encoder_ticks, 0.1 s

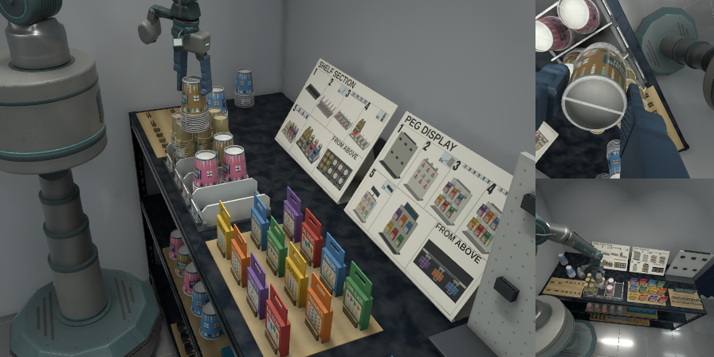R joints 40 26 120 2 41 -86, 363 -275 283, -8 9 -99, -70 71 12, 57. Torso joints 368. Base. Camera 80 -1509 746, 34 79 -51, 92 -38 2
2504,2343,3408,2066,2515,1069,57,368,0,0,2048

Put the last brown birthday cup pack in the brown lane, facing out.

2513,2385,3420,2049,2458,1063,55,368,0,0,2048
